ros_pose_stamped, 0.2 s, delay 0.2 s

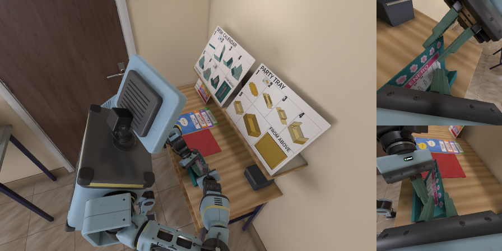R 460 19 94, 11 79 -60, 94 12 32, 23. L 428 35 52, 43 -64 -64, -83 -56 0, 0. Base. Camera 254 -513 1106, 13 65 -75, 98 -20 0
right_pose: {position: {x: 0.4604, y: 0.0185, z: 0.0943}, orientation: {x: -0.537, y: -0.716, z: -0.389, w: 0.218}}
right_gripper: {position: 0.0233}
left_pose: {position: {x: 0.4277, y: 0.0345, z: 0.0519}, orientation: {x: 0.799, y: -0.425, z: 0.375, w: 0.201}}
left_gripper: {position: 0.0000}
base: {forward: 0.0000, left: 0.0000, turn_left: 0.000}

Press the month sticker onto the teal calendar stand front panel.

right_pose: {position: {x: 0.4601, y: 0.0189, z: 0.0939}, orientation: {x: -0.537, y: -0.716, z: -0.389, w: 0.217}}
right_gripper: {position: 0.0217}
left_pose: {position: {x: 0.4259, y: 0.0325, z: 0.0526}, orientation: {x: 0.799, y: -0.425, z: 0.375, w: 0.200}}
left_gripper: {position: 0.0001}
